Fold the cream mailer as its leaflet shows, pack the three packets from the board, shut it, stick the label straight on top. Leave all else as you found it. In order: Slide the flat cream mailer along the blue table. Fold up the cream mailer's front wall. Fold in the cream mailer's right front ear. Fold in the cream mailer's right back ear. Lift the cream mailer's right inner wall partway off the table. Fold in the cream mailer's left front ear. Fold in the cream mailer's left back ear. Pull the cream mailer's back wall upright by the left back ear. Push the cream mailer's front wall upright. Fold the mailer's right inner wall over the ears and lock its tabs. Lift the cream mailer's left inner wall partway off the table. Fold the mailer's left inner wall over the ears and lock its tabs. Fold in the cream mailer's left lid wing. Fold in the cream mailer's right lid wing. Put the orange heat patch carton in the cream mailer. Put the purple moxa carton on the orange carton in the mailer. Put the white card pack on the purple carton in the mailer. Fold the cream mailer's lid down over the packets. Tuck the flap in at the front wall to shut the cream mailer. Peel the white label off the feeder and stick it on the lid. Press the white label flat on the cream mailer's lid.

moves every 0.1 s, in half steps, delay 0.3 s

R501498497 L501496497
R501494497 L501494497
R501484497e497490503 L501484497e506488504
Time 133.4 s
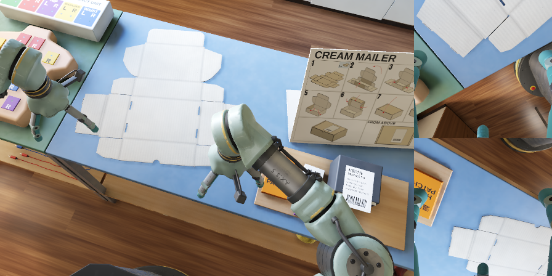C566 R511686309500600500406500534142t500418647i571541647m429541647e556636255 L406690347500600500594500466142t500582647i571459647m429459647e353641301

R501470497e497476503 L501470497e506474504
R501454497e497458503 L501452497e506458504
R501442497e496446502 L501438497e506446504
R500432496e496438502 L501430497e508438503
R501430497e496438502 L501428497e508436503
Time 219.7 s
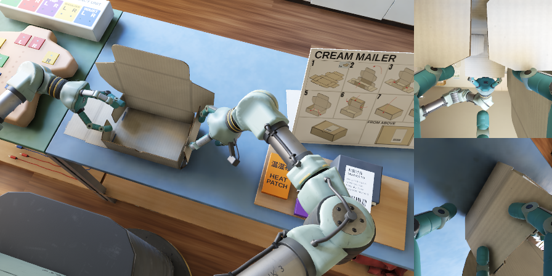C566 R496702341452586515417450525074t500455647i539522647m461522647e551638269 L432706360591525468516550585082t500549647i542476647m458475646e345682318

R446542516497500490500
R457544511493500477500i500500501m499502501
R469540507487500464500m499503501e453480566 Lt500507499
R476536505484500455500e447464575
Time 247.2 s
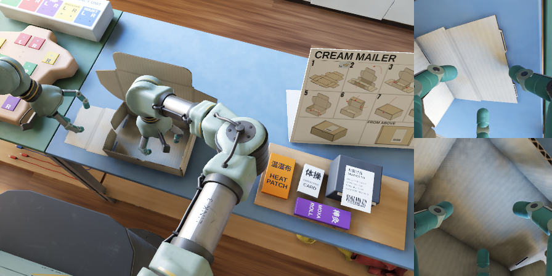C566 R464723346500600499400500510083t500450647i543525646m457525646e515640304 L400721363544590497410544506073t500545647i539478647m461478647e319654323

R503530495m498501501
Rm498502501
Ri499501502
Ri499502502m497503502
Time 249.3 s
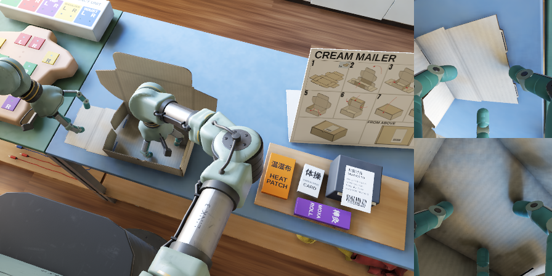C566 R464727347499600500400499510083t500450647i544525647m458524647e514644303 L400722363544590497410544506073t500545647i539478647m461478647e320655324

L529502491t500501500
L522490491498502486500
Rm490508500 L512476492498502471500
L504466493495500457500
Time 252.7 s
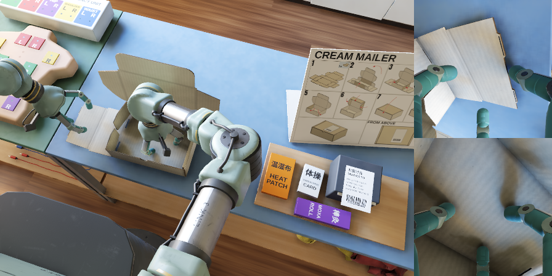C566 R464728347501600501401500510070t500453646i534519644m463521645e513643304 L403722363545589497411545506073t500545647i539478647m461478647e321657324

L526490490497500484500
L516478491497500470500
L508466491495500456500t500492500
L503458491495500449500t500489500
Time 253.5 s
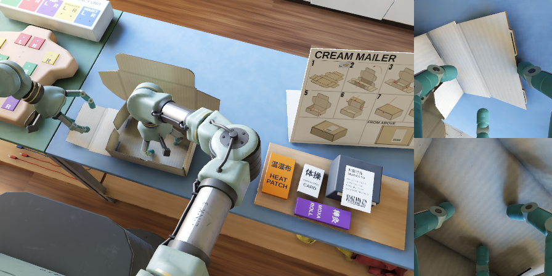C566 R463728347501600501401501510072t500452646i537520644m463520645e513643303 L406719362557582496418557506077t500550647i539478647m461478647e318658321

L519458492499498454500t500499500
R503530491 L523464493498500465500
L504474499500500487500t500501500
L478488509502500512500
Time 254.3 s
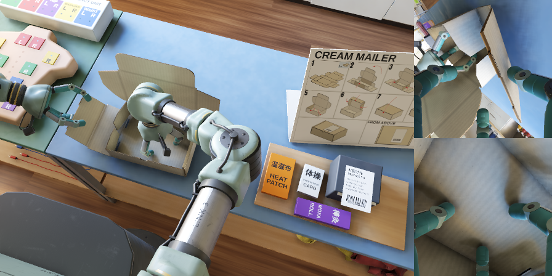C566 R464728347500600501400500510074t500452646i539521645m463521645e513644303 L408707360584554495446584504072t500543647i539478647m461478647e312662313

L484548509502500527500
L494528506501500516500
hold
hold
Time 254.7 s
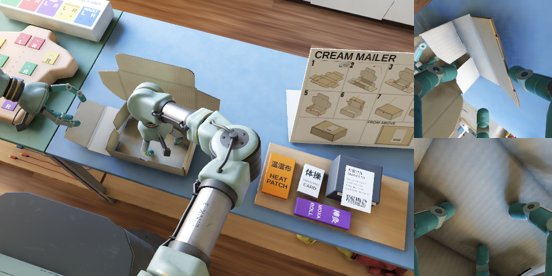C566 R464728347500600501401500510074t500452646i539521645m463521645e513644304 L401712363572570495430572505073t500544646i539478647m461478647e312658316

L502500499
hold
hold
hold
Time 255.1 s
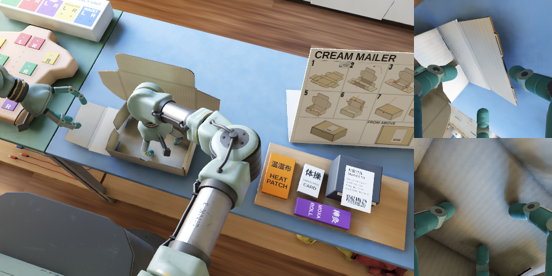C566 R464728347500600501401500510074t500452646i539521645m463521645e513644304 L400716364567575495426567505073t500545646i539478647m461478647e314658317

L508516500500500506500e511500509
L516530499501500510500
L528528496501500504500
L537512491500500492500
L538488486497502478500
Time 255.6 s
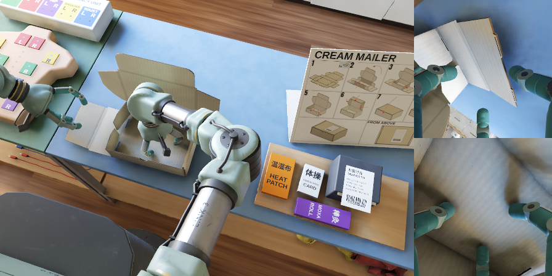C566 R464728347500600501401500510074t500452646i539521645m463521645e513644304 L401718364565575495425566505073t500545646i539478647m461478647e314658317

L536468487496502468500
L532446488498504459500
L532430488497504455500
L538414486497508461500
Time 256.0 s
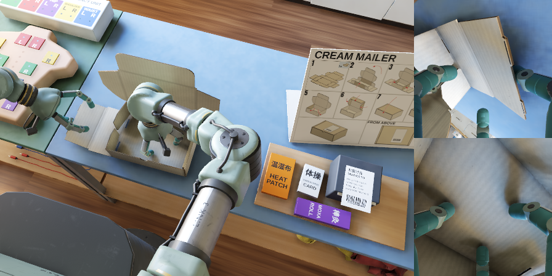C566 R464728347500600501401500510074t500452646i539521645m463521645e513643304 L406719362569572495428569505073t500545646i539478647m461478647e316660318

L547408484497510470500
L564408478498512480500
L580414476499514490500
L596426471499514496500t500499501
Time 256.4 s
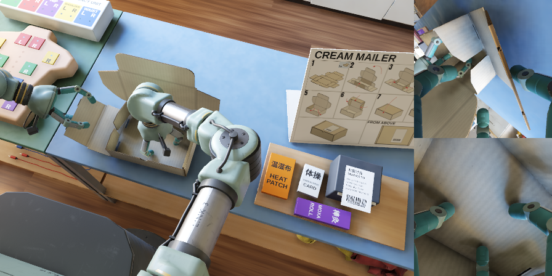C566 R464728347500600501401500510074t500452646i539521645m463520645e513644304 L411708360582556492444583506074t500546646i539478647m461478647e315663315

L603442469499514498500
L603462469500512500500
L594474471501512502500t500498500e561500542
L542482487502510512500e534478536
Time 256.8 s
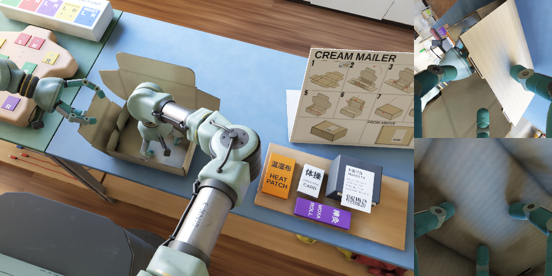C566 R464728347500600501401500510074t500452646i539521645m463521645e513644304 L423695356585551485450586509074t500546647i539478647m461478647e319661319

L483484505505508524500
L433490520509506535500t500498499
L408496528510506539500
L401506532510504541500
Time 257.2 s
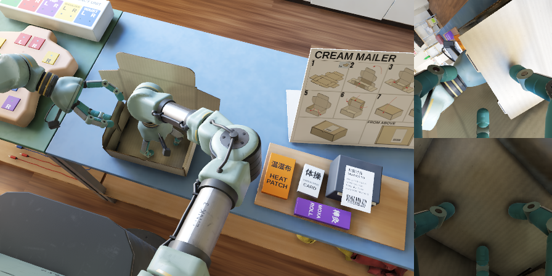C566 R464728347500600501401500510074t500452646i539521645m463521645e513644304 L435691353582553480448585513073t500545647i539478647m461478647e327661326

L397512533510504541500
L395518534511502543500t500501500
L395520534511502543500
L395522534511502543500
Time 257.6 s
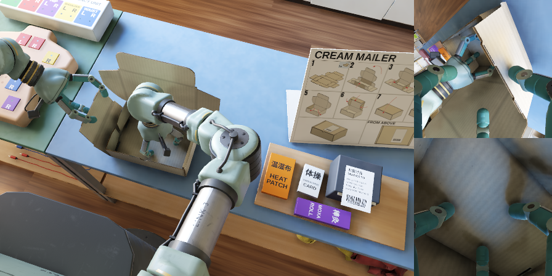C566 R464728347500600501401500510074t500452646i539521645m463521645e513643304 L421691357570569481433572518073t500544646i539478647m461478647e323652328

L400520535510502541500
L428514524507502529500
L458508515505500517500
L485502507502500508500
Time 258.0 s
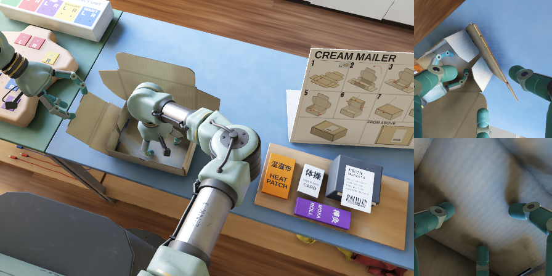C566 R464728347500600501401500510074t500452646i539521645m463521645e513643304 L404695362552584485419554523073t500545646i539478647m461478647e319645328

hold
L500500500
hold
hold
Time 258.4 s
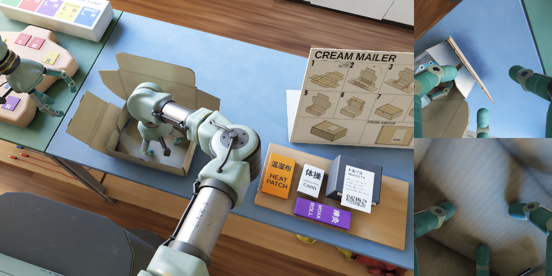C566 R464728347500600501401500510074t500452646i539521645m463521645e513643304 L396697365544589488414545525073t500545646i539478647m461478647e317642327

hold
hold
L504500499
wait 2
L494518500
L486538502501500502500
L488564502501500504500
L500574500502500506500
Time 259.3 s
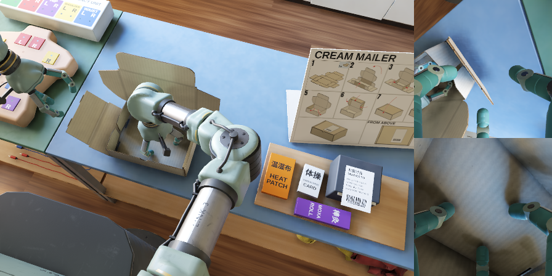C566 R464728347500600501401500510074t500452646i539521645m463521645e513643304 L396697365543589487414545525073t500545646i539478647m461478647e317642328

L522560496502500506500
L541534490
L558504484
L568486482500500500500
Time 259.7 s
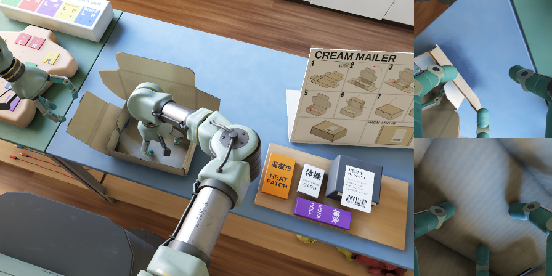C566 R464728347500600501401500510074t500452646i539521645m463520645e513644304 L395706365542590488413544525073t500545646i539478647m461478647e317645326

L575472479499500496500
L579466478498500492500
L583464477497500490500
L585468476497500489500
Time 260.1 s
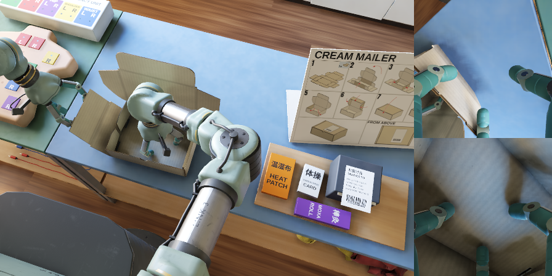C566 R464728347500600501401500510074t500452646i539521645m463521645e513643304 L403708363541591488413542525073t500545646i539478647m461478647e322648329

L587478476495500485500
L588488473495500483500
L588502473495500483500m499499500
L587512476495500485500
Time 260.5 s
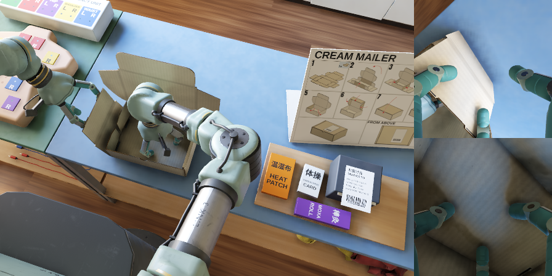C566 R464728347500600501401500510074t500452646i539521645m463521645e513643304 L416703359545588487415547524073t500545646i539478647m461478647e327648332

L581526477
R503526491 L571534480499500496500
R505508490 L557540483502500508500
R507486489 L544542487506500519500m500497500
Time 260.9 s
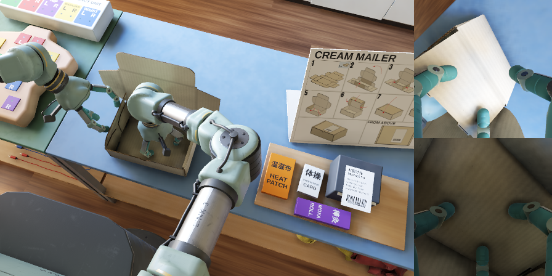C566 R464728347500600501401500510074t500452646i539521645m463521645e513643304 L429703355553583485420555523073t500545646i539478647m461479647e334652334

R510460491 L533540490510500533500
R512434492 L524536491513502542500m499497500
R513406496t500499500i502502500m497502500 L518532490515500548500
R515392495 L514528492515500548500
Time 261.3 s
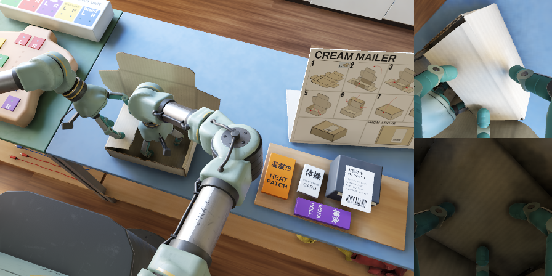C566 R464727347500600500400500510077t500452647i540523646m461522646e513643303 L438709353550586486418552523073t500545646i539478647m461478646e342656335

R518386499 L509520495511500536500m500501500
R519388500 L504512499509500522500
R515418500 L502504499i501501500
R508450500
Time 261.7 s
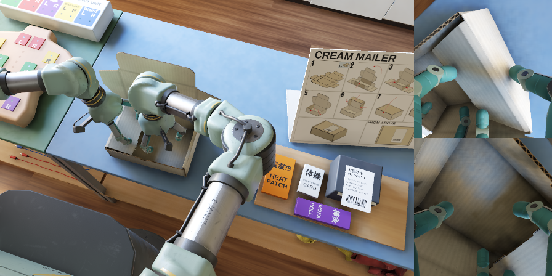C566 R466714346500600500401500510083t500451647i543525646m457525647e517635303 L440715352528596491408529526075t500545646i538477646m461476646e354653340

hold
hold
L499500498500500500500
R499498498
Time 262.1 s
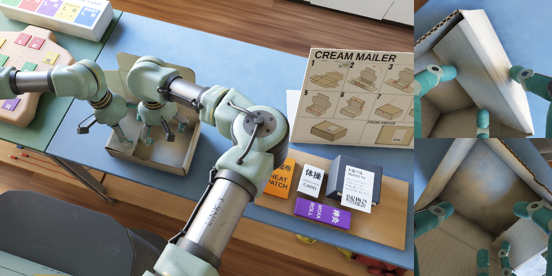C566 R468702346500600500401500510084t500451647i543525646m457525647e521625303 L440716352521598494406522527075t500545646i539477646m461477646e359651341

Rt500504500i496498500m504498500 L499500498501500502500t500496500i497502500m503502500
R496492501501504502500t500512500i490494500m510494500 L499504498502500508500t500488500i490506500m510506500
R493484504501506504500t500512500i490494500m510494500 L499510498505500515500t500495500
R492476509502508506500t500512500i490494500m510494500 L499514496512500519500t500502500i490506500m510506500
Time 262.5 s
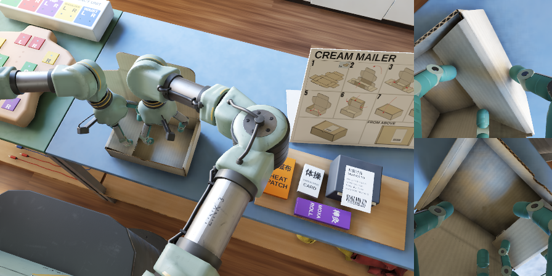C566 R468701347500600500401500510083t500451647i543525646m457525647e521625303 L440716352521598494406522527075t500545646i539477646m461477646e359651341

R490474509502508506500t500512500i490494500m510494500 L499518496518500519500i490507500m510506500
R491474511502508506500t500512500i490494500m511494500 L494520495526500517500i490507500m510506500
R490474509502508506500t500505500i490494500m510494500 L493520496531498513500t500491499i493505498m506504498
R488474510502508508500t500505500i496498500m505497500 L491518497536498510500t500474494i479513489m521513489
